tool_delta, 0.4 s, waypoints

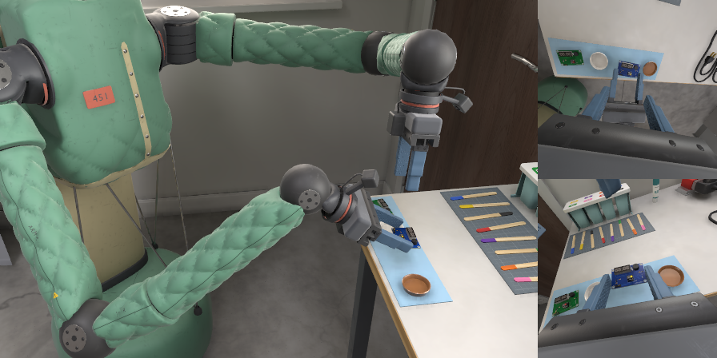R 241 596 721, 87 50 3, 3 0 -100, 59. L 242 485 745, -7 98 -20, 4 -20 -98, 60. Camera 658, 0 55 84, 100 0 0

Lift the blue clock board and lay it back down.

R472501521500501501490 L507475465476492501500
